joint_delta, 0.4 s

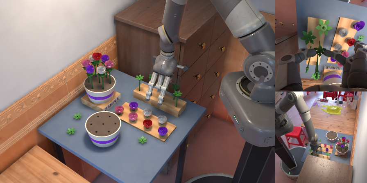R joints 44 41 -16 124 31 25 -152, 289 -356 910, 3 4 -100, 61 79 5, 21, tips 0 -26 158, 30 109 169, 0 18 159, -30 108 169. Torso joints 891. Base. Camera 574 713 1827, -11 -75 -65, -99 15 0

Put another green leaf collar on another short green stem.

R502502503500502497499517t500494500i500516488m500512501r500515488 B500500500
